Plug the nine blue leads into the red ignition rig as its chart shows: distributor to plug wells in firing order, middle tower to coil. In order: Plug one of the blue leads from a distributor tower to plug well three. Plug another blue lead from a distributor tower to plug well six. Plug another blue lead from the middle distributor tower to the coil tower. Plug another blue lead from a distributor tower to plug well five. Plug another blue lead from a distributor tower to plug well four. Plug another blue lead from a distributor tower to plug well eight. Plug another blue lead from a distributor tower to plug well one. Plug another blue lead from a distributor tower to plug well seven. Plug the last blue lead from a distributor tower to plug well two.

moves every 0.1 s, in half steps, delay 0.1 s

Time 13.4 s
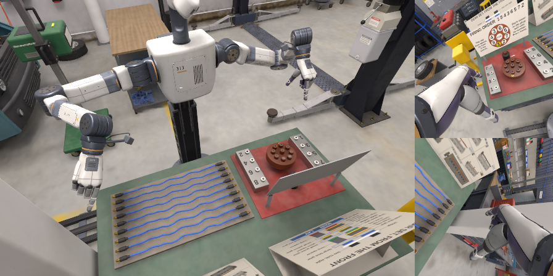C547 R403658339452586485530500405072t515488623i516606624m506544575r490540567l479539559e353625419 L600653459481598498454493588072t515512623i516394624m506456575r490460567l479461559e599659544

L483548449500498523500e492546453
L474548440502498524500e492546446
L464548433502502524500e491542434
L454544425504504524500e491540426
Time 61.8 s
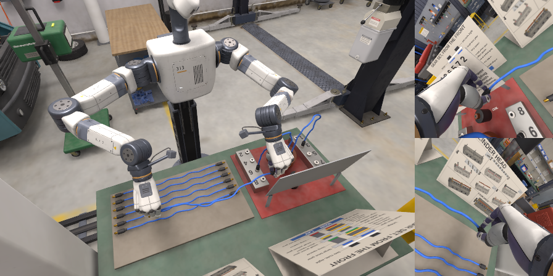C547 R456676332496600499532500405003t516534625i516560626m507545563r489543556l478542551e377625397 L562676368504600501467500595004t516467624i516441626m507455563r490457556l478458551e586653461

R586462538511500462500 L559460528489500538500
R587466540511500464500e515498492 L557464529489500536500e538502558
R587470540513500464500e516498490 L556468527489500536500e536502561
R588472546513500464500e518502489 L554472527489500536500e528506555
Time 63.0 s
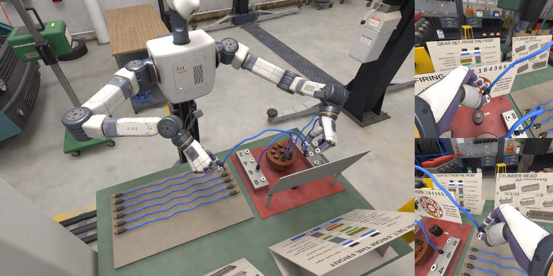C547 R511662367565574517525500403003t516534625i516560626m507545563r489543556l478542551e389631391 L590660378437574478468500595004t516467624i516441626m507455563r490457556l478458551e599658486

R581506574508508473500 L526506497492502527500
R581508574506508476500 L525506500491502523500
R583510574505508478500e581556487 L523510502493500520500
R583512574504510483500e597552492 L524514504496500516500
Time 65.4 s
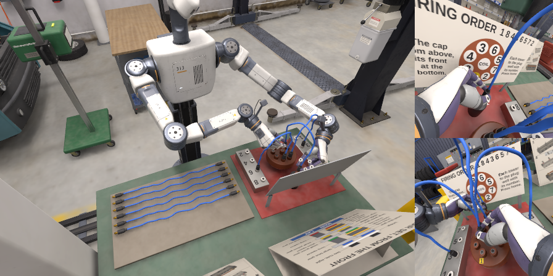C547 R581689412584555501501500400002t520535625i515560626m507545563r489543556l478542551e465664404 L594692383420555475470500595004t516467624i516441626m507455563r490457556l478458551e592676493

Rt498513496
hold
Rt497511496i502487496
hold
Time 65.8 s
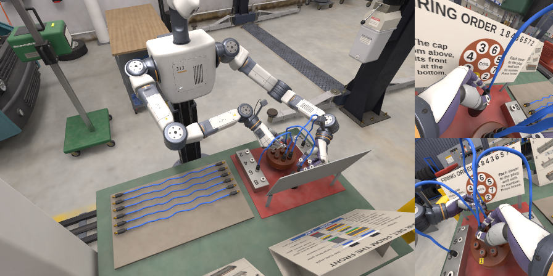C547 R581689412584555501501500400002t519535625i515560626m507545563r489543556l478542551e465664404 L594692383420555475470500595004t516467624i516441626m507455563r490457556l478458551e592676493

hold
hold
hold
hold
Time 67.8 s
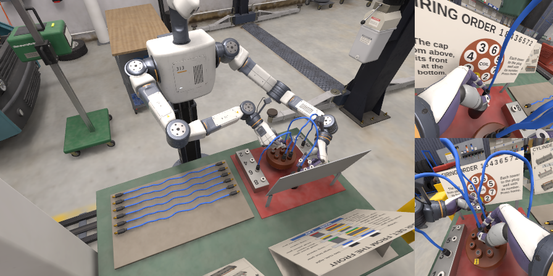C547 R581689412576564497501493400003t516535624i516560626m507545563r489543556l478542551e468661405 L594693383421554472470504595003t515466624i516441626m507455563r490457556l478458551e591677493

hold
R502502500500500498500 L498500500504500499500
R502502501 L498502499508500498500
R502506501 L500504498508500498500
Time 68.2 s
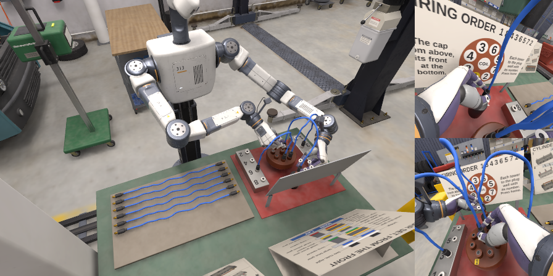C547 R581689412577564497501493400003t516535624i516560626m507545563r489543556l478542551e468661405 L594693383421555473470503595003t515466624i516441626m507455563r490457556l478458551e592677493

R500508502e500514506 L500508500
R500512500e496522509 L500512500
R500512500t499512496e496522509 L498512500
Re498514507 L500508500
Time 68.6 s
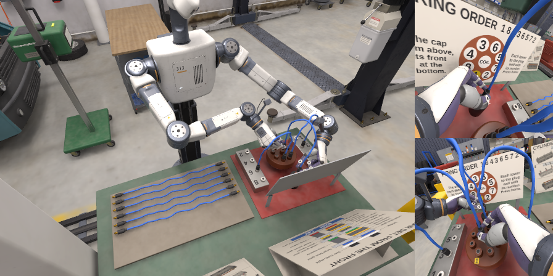C547 R581691412577564497501493400003t516535624i516560626m507545563r489543556l478542551e468664406 L594695383421556475470500595003t515466624i516441626m507455563r490457556l478458551e592677492

hold
Rt500515495i503485495
Rt500512496i502487496
Rt500514495i502486495
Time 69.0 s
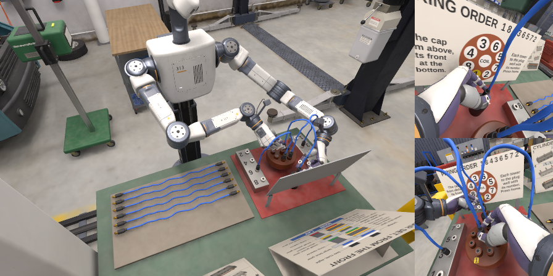C547 R581691412577564497501493400003t515535624i516560626m507545563r489543556l478542551e468665407 L594695383421556475470501595003t515466624i516441626m507455563r490457556l478458551e592677492

hold
Rt500515495i503485495 Lt502486495i502514495
Rt500517494i503484494 Lt502487496i502513496
Rt500519493i503482493
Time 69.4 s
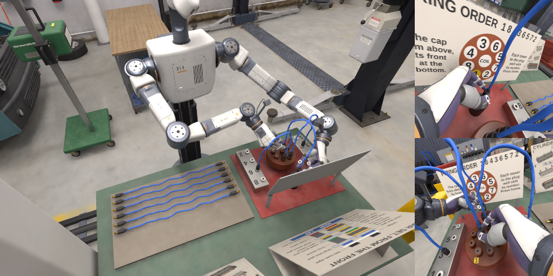C547 R581691412577564497501493400002t515535624i516560626m507545563r489543556l478542551e468665407 L594695383421556475470501595003t515466624i516441626m507455563r490457556l478458551e592677492

Rt500515495i502486495
Rt501519493i503482493 L500502500t502487496i503515495
R502510500t502528488i505473488m500500501r500500501 L500510500499500502500t502481493i503520492
R502518500504500501500t502526489i504475489 L499520502t502480493i503521492
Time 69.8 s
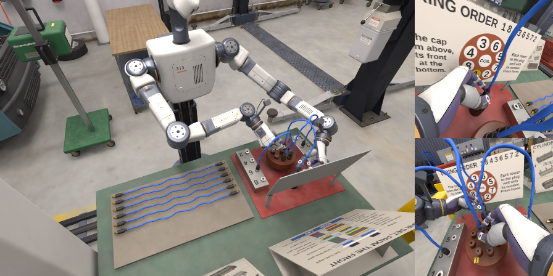C547 R581691412577564497501493400002t515535624i517559626m507545563r489543556l478542551e468665407 L594695383421556475470501595003t516466624i516441626m507455563r490457556l478458551e592677492

R500526500 L499526504t503477491i505524490
R502526501t502529487i505472486r500500499 L497530505500500500500t503472488i505528487
R503528503t503533484i506468483m500500499 L497530505t504469486i507532484
R505530505t503536481i507464480 L497532505t504466483i508535481
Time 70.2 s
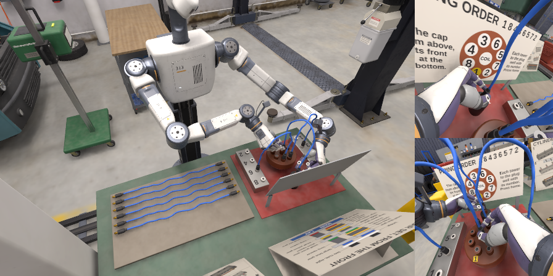C547 R581693413577563497501494400001t516536624i517559625m507545563r490543556l478542551e467667408 L594697383421555473469503595002t516465624i516441626m507455563r490457556l478458551e590678493

R505530503t503539479i507461477 L497532503t504464481i508540477
R507530502t504538479 L497534503t504463480i509542475
R507524504
hold
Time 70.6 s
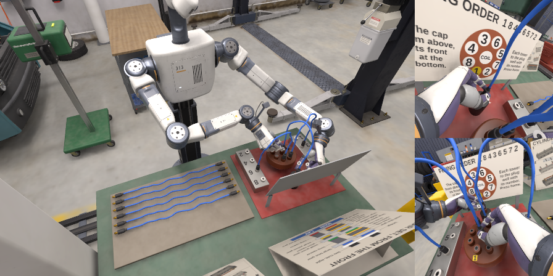C547 R581695413578563497501494400000t517537623i517560626m507545562r490543556l478541551e467668408 L594698384421555472469503595000t517462623i516439626m507455563r490457556l478458551e590679493

R504516501 L500518500
R503508497 L501510498
R503502495e500490494 L503502495
R503496495 L503496495
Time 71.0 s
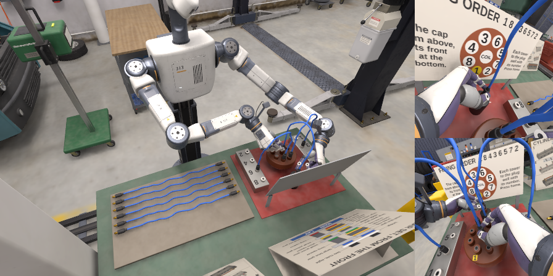C547 R581695413577563497501494400000t517537623i516561626m507545562r490543556l478541551e467668408 L594698384421555473470503595000t516462623i516439627m507455563r490457556l478458551e590679493

R503494495 L503496495
hold
hold
Rt505533484i507465482 Lt505469484i508538480
Rt502515495i503484495 Lt502486495i503517494
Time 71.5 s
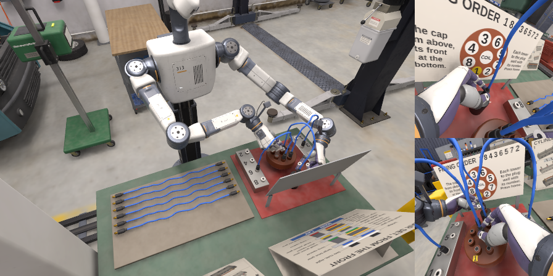C547 R581694412577564498501495400000t515537623i516560626m507545562r490543556l478541551e467667407 L594698383421555474470501595001t515463623i515439626m507455563r490457556l478458551e590678492

Rt500499500i500501500 Lt500501500i500499500
Rt500498500i500503500 Lt500502500i500497500
Rt500497499i499505499 Lt500503500i499495500
Ri499504500 Lt500504500i499496499m500501504r500502504l501502502
Ri500501500 Lt500504500i499498499r500501503l500501503
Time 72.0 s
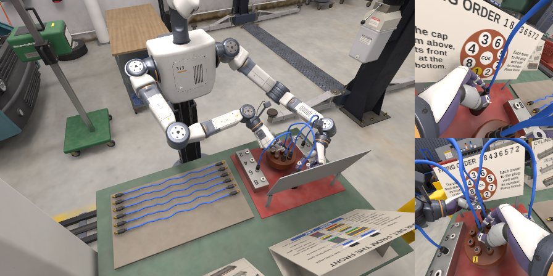C547 R581694412577564498501495400006t515533624i516563625m507545562r490543556l478541551e467666407 L594698383421555474470501595006t515467624i515437626m507455563r490457556l478458551e590678492

Li500501499m500501508r500502507l501502506
R498500500 L500500502t500501501r500500504l500501504
R490490501 L509490504r500500504
R477476500 L523478509m499500502r500500502l500500502
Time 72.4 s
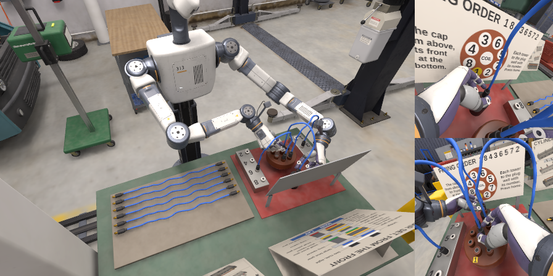C547 R581694412577564498501495400008t515532623i516564625m507545562r490543556l478541551e467666407 L594698383421555474470501595010t515471624i515435625m507457570r490459562l478460556e590678492

R465468499t500498501m500499505r500499502l500499501 L533462506i500501500m499500502r500500502
R458466496m500498507r500498506l501498505 L536452503
R444466492m500499505r500498504l500499504e459488469 L538434496m500500502r500501501l501500501
R431466487i499500500m500500503r500497504l501499503e445484462 L541420492r500501501l501500501
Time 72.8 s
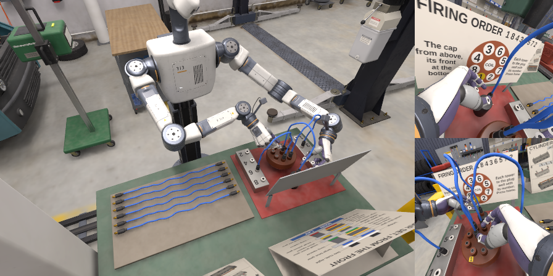C547 R575688412577564498501495400008t515530624i516564625m507543566r490542558l478540552e463665404 L600691384421555474470501595009t515470625i515436625m506457572r490458564l478460558e593674491

R416468480m500500502r500498504l500500502e427486459 L540410486
R407468474502496500500e411488459 L535408483r500501501
R399474468502494500500m500500502l500500502e399486460 L524412481501500498500
R398478464502492501500m499500502r500501502e390482464 L513422480502500493500r500500501
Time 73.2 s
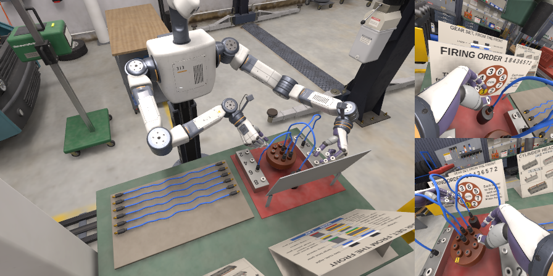C547 R558681408577564499502495400009t515530624i515564626m507543570r490539563l478540556e449663395 L608673382421555474470502595009t515470625i515436625m506457574r490460565l479460559e596664485

R399484462501492506500m499500502l501500502e387476471 L501434479503500489500
R399488460501490512500m500500502e385468478 L493444479504500484500
R400494457500490516500m500500502e386460484 L482454480505498480500
R402496455501488520500i500499500r500500501l500500501e386454490 L477462481509498477500
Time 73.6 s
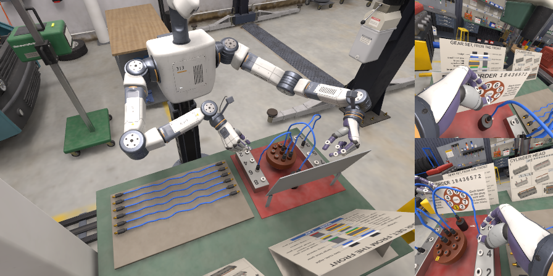C547 R538678401574567503508496400009t515530624i515564626m506542572r490540565l479540558e426658389 L609659378425561475470501595009t515470625i515436625m506457574r490460566l479460559e598655479

R404500454500488525500m500501502e392450497 L466472482510498473500
R403504453499490529500e402450504 L460480479510500468500
R405510452496490532500e409448509 L451490479510500466500
R407512450496488532500 L447494480510498466500
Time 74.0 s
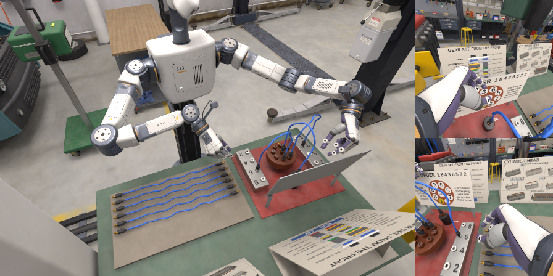C547 R517678391562578508516498401009t515530624i515564626m506543574r490540566l478540559e404648388 L603654374438575479469501595009t515470625i515436625m506457574r490460566l479460559e598650477

R409516449496488532500 L442504482510498466500
R410516449495490530500 L435508481512500466500
R410520449493490531500 L430518483512500468500
R410524447491490531500e442472525 L427522481512498468500e488488478
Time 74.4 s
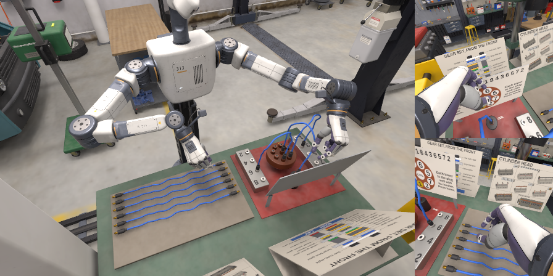C547 R498681381543590510524499403009t515530624i515563626m507543574r490540566l478540559e388640392 L593655370458589485469501595009t515470625i515436625m506457574r490460566l479460559e597648474

R412526446492490533500 L426530484512498466500
R414528448492492533500 L424532484512500466500
R414530448490494534500 L422538487510500466500
R414532448490496534500 L418544488512500466500
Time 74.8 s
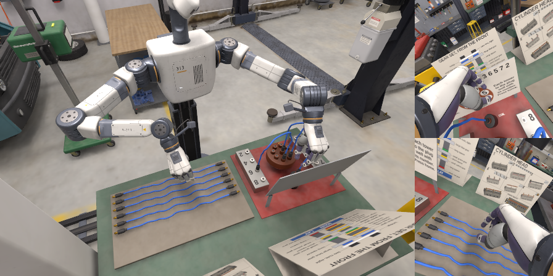C547 R479687370521598507530500405009t515530624i515563626m507543574r490540566l478540559e377636397 L578660367480598493468500595009t515470625i515436625m506457574r490460566l479460559e594646469

R416532447488496534500 L415550489512498466500
R417532449488498534500e483494513 L417550490512498466500
R419534450487500536500e489492507 L417554492512500466500
R421532450487500536500 L418556494512500466500
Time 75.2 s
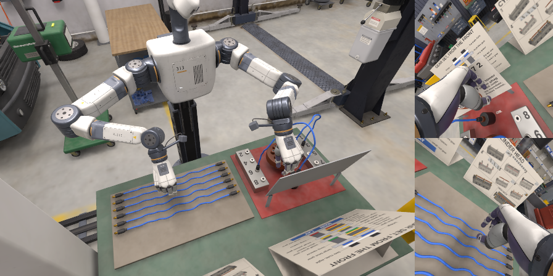C547 R461693360498600500533500406009t515530624i515563626m507543574r490540566l478540559e372635401 L562670365503600501467501594009t515470625i515436625m506457574r490460566l479460559e587647460

R424534451487500536500 L418562496514500465500
R424534451488500534500 L421564498514500465500
R422536452488500534500 L420570502512500466500e432508453
R417536451490500532500 L419574504509500469500e427516457
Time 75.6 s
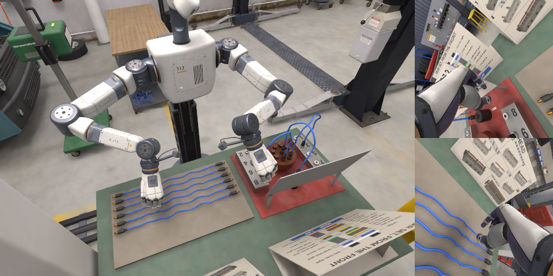C547 R444700349473596491533500406009t515530624i515563626m507543574r490540566l478540559e371635402 L547682364527596510467500594009t515470625i515436625m506457574r490460566l479460559e575649449

R415536451490500525500 L422578510508500475500e427526465
R416534453492500518500 L427580514508500482500
R421528458495500512500 L438576518505500488500
R429522465496500507500 L449568519502500493500
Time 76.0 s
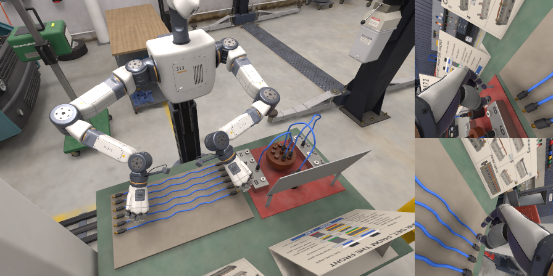C547 R426707339456588485533500406009t515530624i515563626m507543574r490540566l478540559e368637404 L532698366544588516467500594009t515470625i515436625m506457574r490460566l479460559e560654442

R443516471 L466556519
R458512480 L476544519
R474506488 L488526511
R491502496500500500500
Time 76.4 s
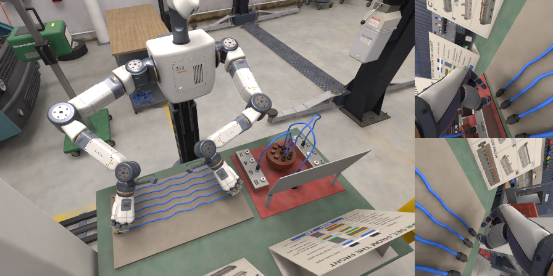C547 R413711333453587483533500406009t515530624i515563626m507543574r490540566l478540559e364637407 L524709370547587517467500594009t515470625i515436625m506457574r490460566l479460559e554660442

hold
hold
R500500500 L500500500
Rt500498500i500502500 Lt500501500i500499500
R500512502500502500500 L500512498
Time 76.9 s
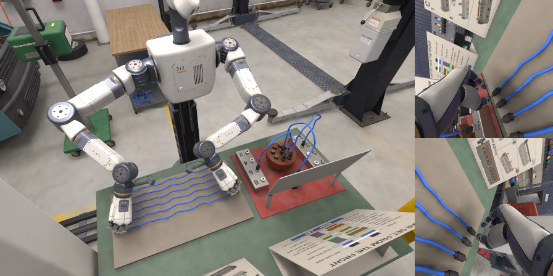C547 R412711332453587483533500406009t515530624i515563626m507543574r490540566l478540559e364637408 L523711371547587517467500594009t515470625i515436625m506457574r490460566l479460559e554661442

R501526504e510504491 L500524498
R503536503500502500500e510506491 L500534498i500499500
R502536500e510506491 L500538498
R500532502 L498532499
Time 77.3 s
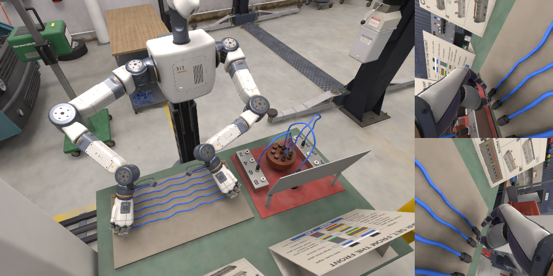C547 R413716333453587484532500405011t515528624i515565626m507544574r490540566l478540559e365638407 L523716370547587517467500594010t515471625i515435625m506457574r490460566l479460559e553663442

R500522500 L498524500
R500514502 L500512500
hold
L500502500
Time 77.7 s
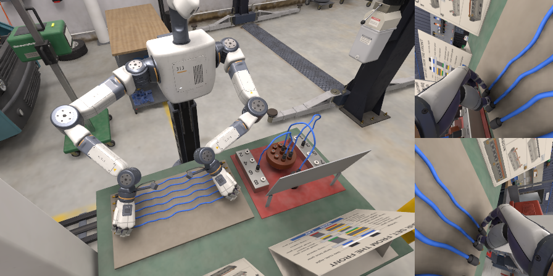C547 R412720333453587484532500405011t515528624i515565626m507544574r490540566l478540559e367639406 L523720370547587517467500594011t515471625i515435625m506457574r490460566l479460559e551665443

hold
Lt501501500
hold
Rt501505500i501494500 Lt501494500i500505500
hold
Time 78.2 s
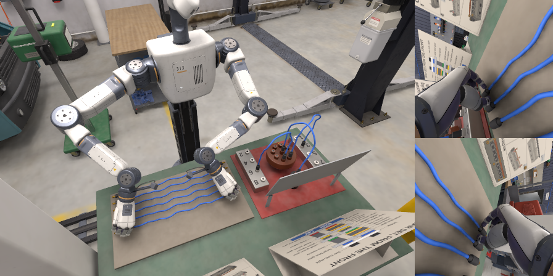C547 R413720333453587484532500405011t515528624i515565626m507544574r490540566l478540559e366639406 L523720370547587517467500594011t514471625i515435625m506457574r490460566l479460559e551665443

Ri501493500
Rt500504500i501492499 Lt501493500i501506500
Rt500503500i501491499 Lt501493500i501506500
Rt500499500i501494499 Lt501498499
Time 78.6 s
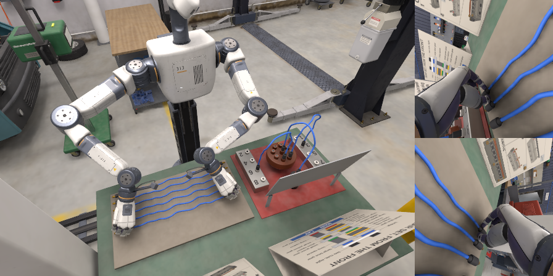C547 R413720333453587484532499405005t515533624i515562627m507543574r490540566l478540559e366639406 L523720370547587517467500594005t514467625i515438626m506457574r490460566l479460559e551665443

Rt501508497i502488496m500500499r500500499 Lt501490496i502511496r500500499
Rt502518494i504479492m500500497r500500497l501500498 L502504500t502480492i503520492m500500497r500500497l500500498
Rt503526490i505474488 Lt503472488i505527487
Rm500500497r500500497l501500497 Lt503474489m500500497r500500497l501500497
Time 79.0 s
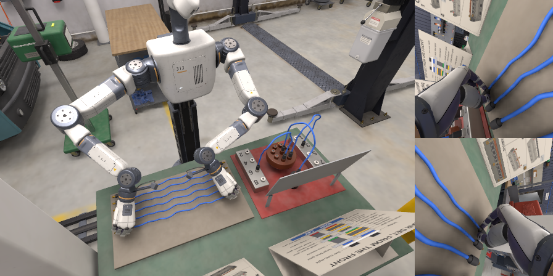C547 R413720332453587484532499405003t515534624i516559626m507544573r490540565l479540559e366639406 L523720370547587516467500594002t515465624i515440626m506457573r490460565l479460559e551665443

Ri504473488m500500497r500500497 Lm500500497r500500497
Rm500500497r500500497l500500498 Lm500500497r500500497l501499498
Rm500500497r500500497l500500498 Lm500500497r500500497l500500498
hold
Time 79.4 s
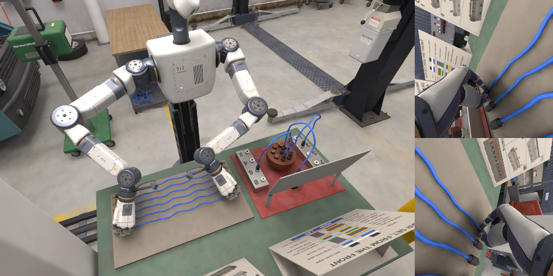C547 R412720333453587484532499405002t515535624i516559626m507544569r490540562l479540556e366639406 L523720370547587516467500594001t514464624i516440626m506456569r490460562l479460556e551665443

Ri504473488m500500497r500501497l500501498 Lm500500497r500500497l500500498
R500502500 L500502502
R500486500m500500497r500501498l500501498 L500486502e505488497
R500466502 L501466504m500500497r500499498l500499498e511480495
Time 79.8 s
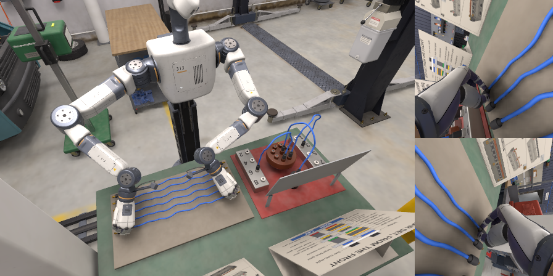C547 R413720333453587484532500405002t515535624i516559626m507544566r490540559l478541553e366639406 L523720370547587516467500594001t514464624i516440626m506456566r490460559l479460553e551665443

R503444518t503519493i504480492m500501497r500501498l500501498 L503444518t504477491i504524490e527476499
R506434540t501511497i502487496 L506434540t502484495i502517494m500499498e541476506
R515422558503502495500 L517424558499500504500t502487496i502514495m500499499r499499499l500499499
R525416566504502491500t502514495i501484494r499502499 L527418565496500509500t502484495i503517494
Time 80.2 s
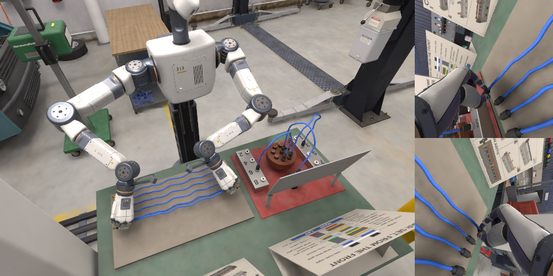C547 R413711336453587484532500405003t516534624i518559626m507545563r490541557l478542551e363636409 L523710374547587516467500594002t515465624i515440626m507456563r490459557l478459551e556661443

R536416567506500484500t502518494i502482493 L538418569496500516500t503481493i504519492r499498499
R544422565509500477500t502520493i503480492 L546420569493500522500t503478492i504522491
R549426564511500472500t503522491i504478490 L554424565491500529500t503476491i504524490
R555430560512500468500t503525490i505475489 L557430562490498534500t503473489i503526488
